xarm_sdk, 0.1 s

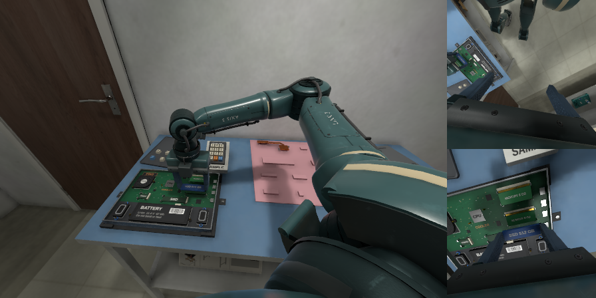R 418 -201 68, 1 0 -100, -70 -71 0, 74. L 316 157 399, 0 0 -100, 0 100 0, 110. Base. Head -40 36. Camera 97 -56 448, 62 -52 -58, -64 -77 0
right.set_servo_cartesian([418.1, -201.0, 68.2, -179.7, -0.3, -44.8])
right.set_gripper_position(573)
left.set_servo_cartesian([315.9, 157.1, 399.4, 180.0, 0.0, -180.0])
left.set_gripper_position(850)
base.move(0.0, 0.0, 0.0)
head.move(-39.9, 35.5)

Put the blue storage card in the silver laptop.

right.set_servo_cartesian([439.0, -157.5, 59.9, -179.4, -0.3, -44.7])
right.set_gripper_position(491)
left.set_servo_cartesian([316.0, 157.2, 399.2, 180.0, 0.0, -180.0])
